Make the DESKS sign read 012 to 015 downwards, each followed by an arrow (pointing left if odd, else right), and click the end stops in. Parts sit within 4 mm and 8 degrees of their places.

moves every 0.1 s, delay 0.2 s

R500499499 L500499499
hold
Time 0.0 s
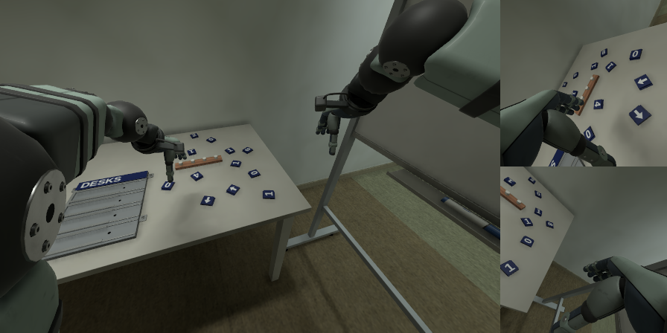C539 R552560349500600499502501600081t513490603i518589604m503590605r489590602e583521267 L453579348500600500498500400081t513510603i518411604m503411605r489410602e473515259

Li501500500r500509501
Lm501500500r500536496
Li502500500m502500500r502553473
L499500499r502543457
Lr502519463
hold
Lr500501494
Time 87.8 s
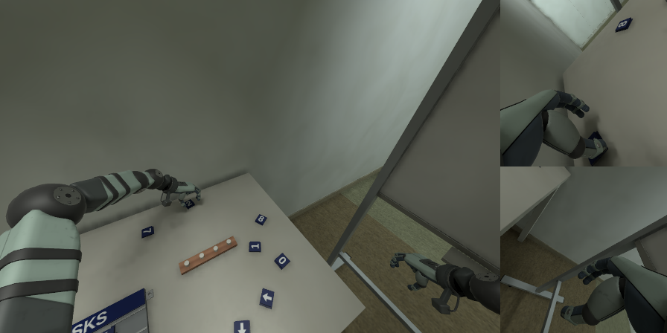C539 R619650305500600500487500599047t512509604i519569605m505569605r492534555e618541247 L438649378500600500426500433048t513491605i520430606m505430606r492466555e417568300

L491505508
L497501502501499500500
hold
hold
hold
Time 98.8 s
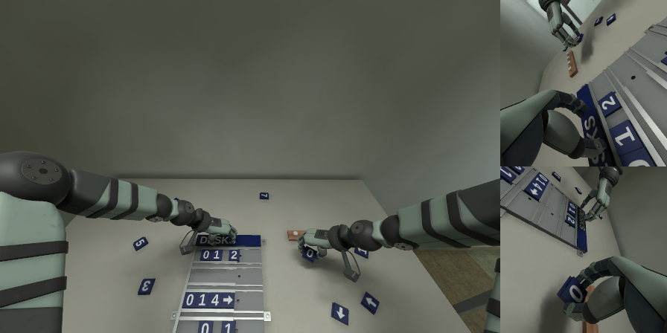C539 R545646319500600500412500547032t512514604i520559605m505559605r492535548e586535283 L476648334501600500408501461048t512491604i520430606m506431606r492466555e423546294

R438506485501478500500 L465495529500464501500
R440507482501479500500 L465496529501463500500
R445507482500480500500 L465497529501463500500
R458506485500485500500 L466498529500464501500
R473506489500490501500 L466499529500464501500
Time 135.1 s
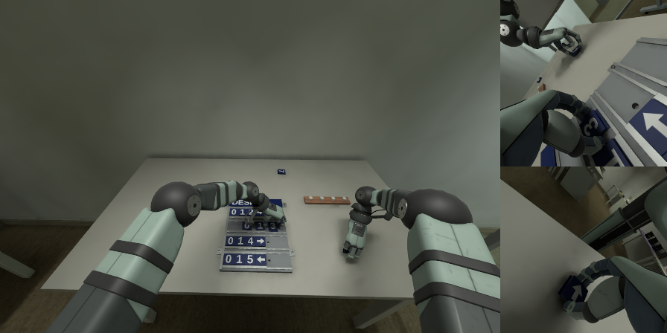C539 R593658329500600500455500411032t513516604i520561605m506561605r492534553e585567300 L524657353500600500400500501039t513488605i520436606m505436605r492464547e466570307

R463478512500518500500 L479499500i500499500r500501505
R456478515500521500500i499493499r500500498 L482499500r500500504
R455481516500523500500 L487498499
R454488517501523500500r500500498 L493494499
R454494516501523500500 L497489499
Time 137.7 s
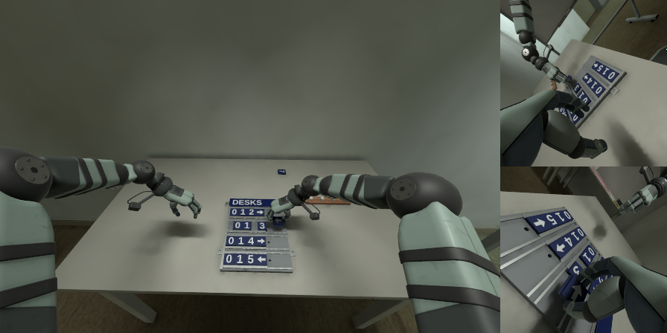C539 R531651353500600500400500501032t513516605i520561605m506561605r491536547e577560301 L449630345500600500400500501048t513491605i520431606m505431605r492466555e424542291

R502499499
L502499499
hold
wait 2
R500506498503501500500
R500512498506502500500
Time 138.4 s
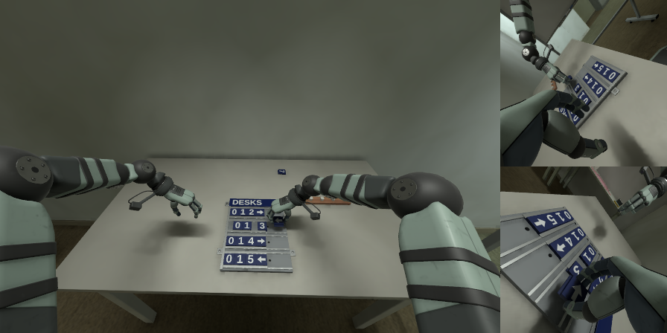C539 R531651353500600500400500501032t513516604i520561605m506561605r491536547e577560301 L450629345500600500400500501048t513491605i520431606m505431605r492466555e424542291

R500515497507502500500
R500513497506501500500
R500511498
R500508499
R500504498501500500500
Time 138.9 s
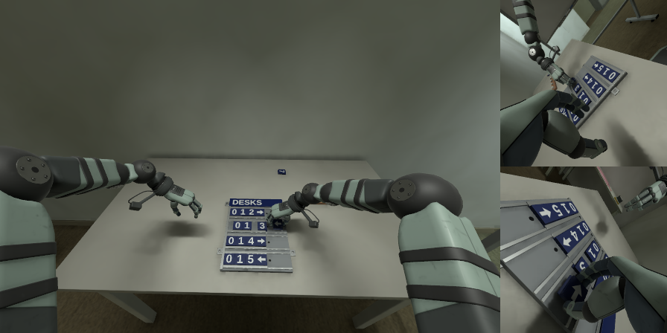C539 R531657353500600509400500503032t513516605i520561605m506561605r491536547e577562301 L450629345500600500400500501048t513491605i520431606m505431605r492466555e424542291

R499501496
R499501495498500500500
R499501495496500500500t501511498i499494499m499495499
R499501497495500500500t500504500i500498500m500498500
R498500498494500500500t501500500i500501500m501500500
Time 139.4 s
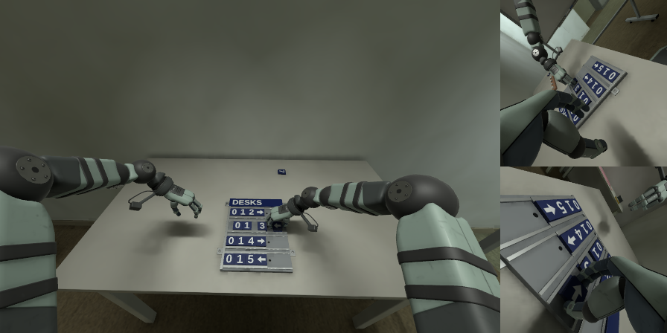C539 R531659352500600508400500503032t513516604i520561605m506561605r491536547e577563302 L450629345500600500400500501048t513491605i520431606m505431605r492466555e424542291

R496500499495500500500t501500500m501501500
R495499500496500500500t501500500i500501500
R491498500t501500500i500501500m500501500
R487497501t501498500i500503500m500503500
R486496500501500504500t500494500i500507500m499506500r500499502
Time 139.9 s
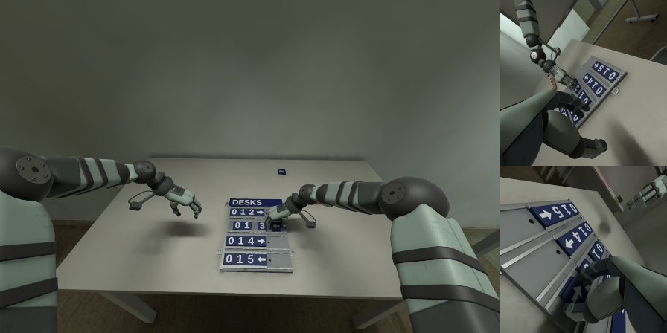C539 R529659352500600500400500503036t513514605i520562605m506562605r491536547e575565303 L449629345500600500400500501048t513491605i520431606m505431605r492466555e424542291

R487496500501500509500t500495500m499506500r500499504
R487497499500500513500t500497500r501498505
R486497499500500514500r501499505
R485498499501500509500r500500504
R484498499r500500503
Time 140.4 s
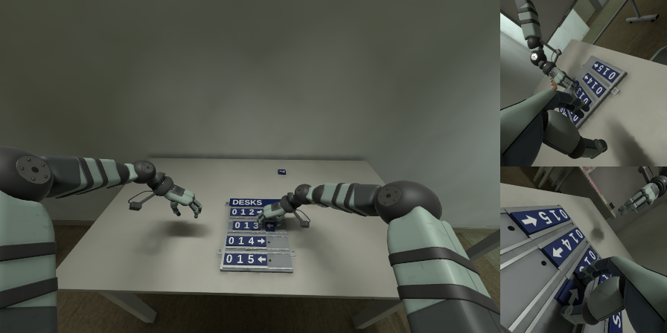C539 R521657352486599500401486503047t513509605i520569605m505569605r492534552e577570303 L450629345500600500400500501048t513491605i520431606m505431605r492466555e424542291

R484498499
R487499499
R492499499t499501500
R495499499
R499498499
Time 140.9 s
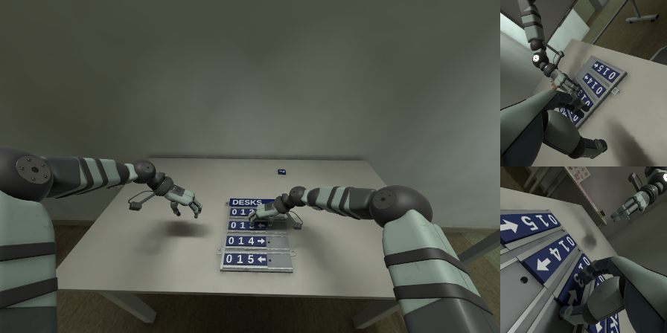C539 R513657352481598501402481503049t513508605i520569605m505569605r492534555e574571304 L450629345500600500400500501048t513491605i520431606m505431605r492466555e424542291

R503496499t500504500
R503492498
R503488499500501499500t500499500i500498500m500498500
R508484503500503495500i500495500m500495500
R516482507499506490500m500495500
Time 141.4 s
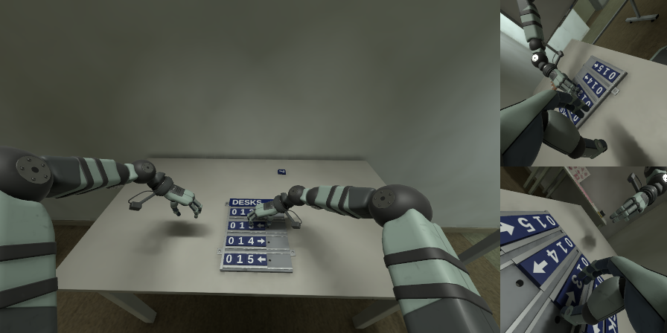C539 R513655352481598501402481503047t513510605i520569605m505569605r492534555e575569304 L450629345500600500400500501048t513491605i520431606m505431605r492466555e424542291

R529482515498511488500i500495500m500495500
R541484522498516488500i500495500m500495500
R550488527499519492500t500503500i500499500m500499500
R553491528500520497500t501509499i500497499m500497499r500500499
R555496528500520500500t500502500i500498500m500498500r500500501
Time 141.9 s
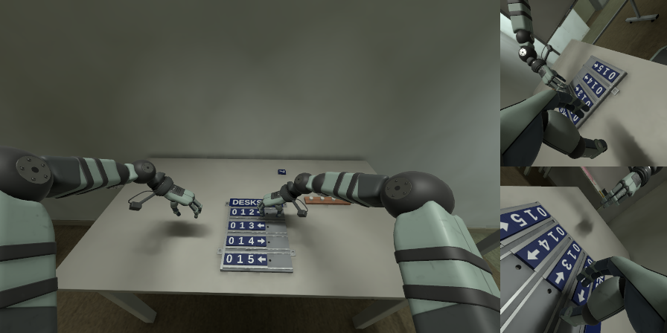C539 R528646360499600500403499523042t512507605i520562605m505562605r492534555e576559301 L450629345500600500400500501048t513491605i520431606m505431605r492466555e424542291

R554499528500520500500t500503500
R554502528500520500500t500504500r500500501
R553504527500520500500t500506500
R551507526500520500500t500506500
R548509525501518500500i500498500m500498500r500500499
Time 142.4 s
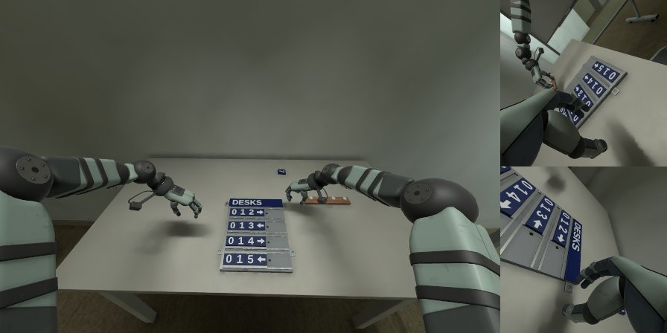C539 R556646376500600500418500557033t513514604i520560605m505560605r492534556e585566300 L449629345500600500400500501048t513491605i520431606m505431605r492466555e424542291

R536509518501513500500t500508499i500496499m500496499r500500498
R523507511500509500500t500501500i500501500m500501500r500500499
R510503504i500502500m500502500
Rr500500501
R499499498501500499500
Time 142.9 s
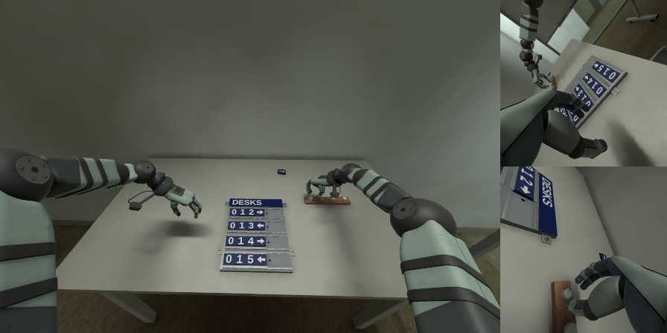C539 R576650387500600499435500576025t513521604i520558605m505558605r492534555e585579301 L449629345500600500400500501048t513491605i520431606m505431605r492466555e424542291

hold
hold
hold
hold
R498498498
hold
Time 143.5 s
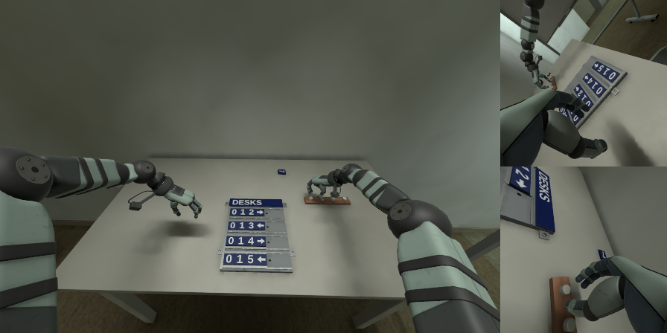C539 R576650387500600500435500576028t513519605i520560605m505560605r492534555e586579301 L449629345500600500400500501048t513491605i520431606m505431605r492466555e424542291

hold
hold
R497505499
R494511501
R494514500
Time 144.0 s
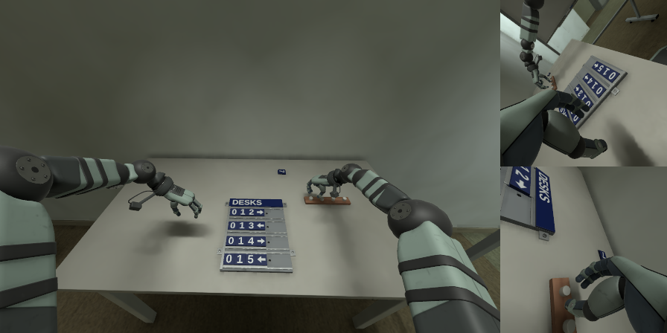C539 R575651387501600500435500576028t513519605i520560605m505560605r492534555e585579301 L449629345500600500400500501048t513491605i520431606m505431605r492466555e424542291

R497513499t500502500i500499500m500498500
R499510498t500506500i500495500m500495500
R500507498m500495500
R500502498t500505500i500495500m500495500
Rt500504500i500495500m500495500
